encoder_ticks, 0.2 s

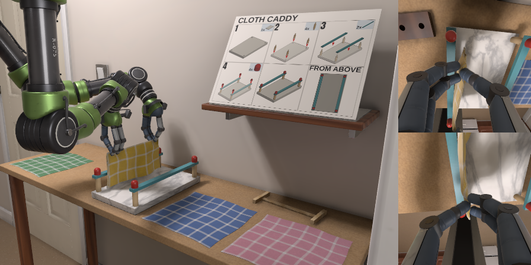R joints -19 -10 118 38 -91 115, 373 -49 158, 0 1 -100, 0 -100 -1, 0, tips 0 0 142, 12 13 146, -12 15 145. L joints -22 23 76 41 -82 112, 570 -62 160, 0 -7 -100, 0 -100 7, 0, tips 0 1 144, 12 -15 145, -12 -12 147. Torso joints 769. Base. Camera -350 -948 501, 78 57 -24, 59 -81 1
1832,1929,3388,2476,1010,3360,0,0,0,142,12,13,146,-12,15,145,1799,2310,2914,2510,1117,3325,0,0,1,144,12,-15,145,-12,-12,147,769,0,0,2048

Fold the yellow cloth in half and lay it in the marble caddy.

1830,1929,3385,2469,1009,3361,0,0,10,137,12,2,142,-12,7,142,1798,2311,2908,2510,1122,3322,0,0,-12,137,12,-10,143,-12,3,141,769,0,0,2048
